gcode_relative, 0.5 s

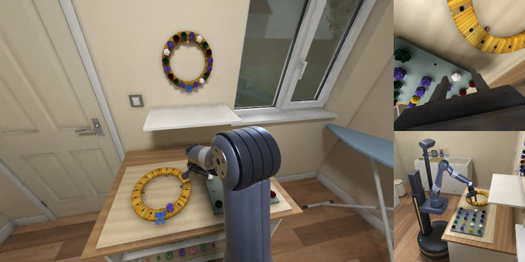R 520 25 119, 26 -21 -94, 63 78 0, 54. Base. Head -10 30. Camera 30 138 691, 85 -15 -50, -17 -98 0

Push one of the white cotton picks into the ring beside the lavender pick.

G91 G1 X34.6 Y-54.0 Z-26.7 A-0.2 B-0.1 C6.2 S53.7
